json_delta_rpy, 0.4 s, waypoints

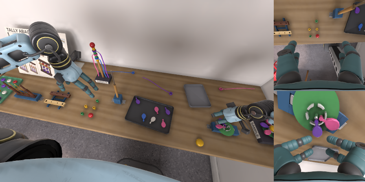R 478 -345 38, 26 17 -95, -54 84 0, 30, tips 19 -23 109, 19 23 109, -19 23 109, -19 -23 109. L 348 322 244, 0 0 -100, 0 -100 0, 112, tips 19 66 131, 19 -66 131, -19 -66 131, -19 66 131. Base. Camera 123 17 643, 55 14 -82, 24 -97 0

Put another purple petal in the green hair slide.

{"right": {"position": {"x": 4.8, "y": 148.2, "z": 34.0}, "rotation": {"roll": -0.3, "pitch": 0.1, "yaw": 2.0}, "thumb": {"thumb_x": 0.0, "thumb_y": 0.1, "thumb_z": 0.1}, "index": {"index_x": 0.0, "index_y": 0.2, "index_z": 0.0}, "middle": {"middle_x": 0.0, "middle_y": 0.3, "middle_z": 0.2}, "ring": {"ring_x": 0.0, "ring_y": -0.3, "ring_z": 0.1}}, "left": {"position": {"x": 0.1, "y": 0.5, "z": -0.2}, "rotation": {"roll": -0.1, "pitch": 0.0, "yaw": 0.0}}, "base": {"forward": -0.1, "left": 0.0, "turn_left": 0.0}}
